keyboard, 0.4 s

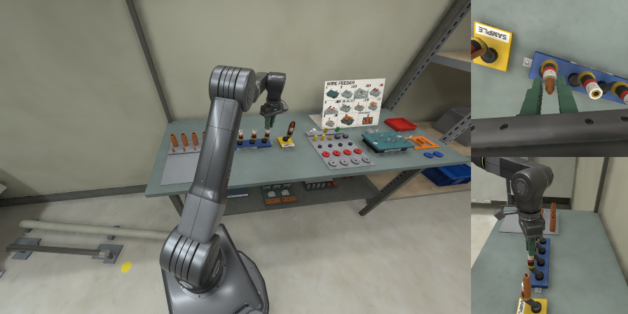R 178 474 713, 0 100 0, -87 0 -49, 20. Base. Camera 620, 0 70 71, 100 0 0

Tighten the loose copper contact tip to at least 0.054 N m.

> q48
